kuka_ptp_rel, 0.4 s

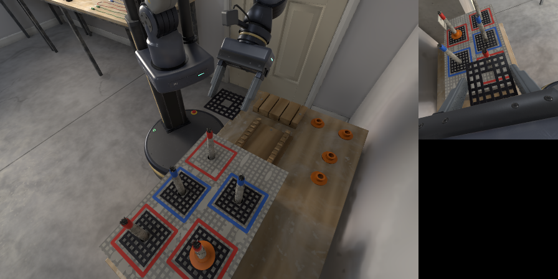R joints -15 32 87 -52 64 -73, 559 -28 307, 29 -65 -70, -92 -40 -1, 78. Torso joints 473. Base. Camera 850 -226 609, -56 27 -79, 50 86 -6

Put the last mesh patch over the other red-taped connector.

PTP_REL {A1 6.73, A2 2.37, A3 -2.66, A4 -1.11, A5 -4.09, A6 -4.11}
GRIP(71.7)
